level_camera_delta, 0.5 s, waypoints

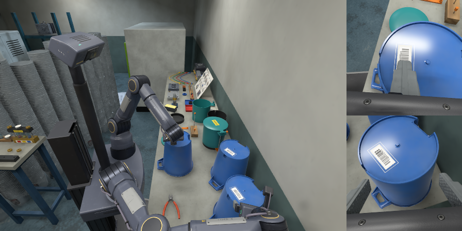R 298 640 352, 18 72 67, 96 0 -26, 105. L -6 656 774, -6 73 68, 100 0 9, 0. Base. Camera 908, 0 54 84, 100 0 0

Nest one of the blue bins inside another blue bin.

R501500500 L505475496499504501501 B500500500
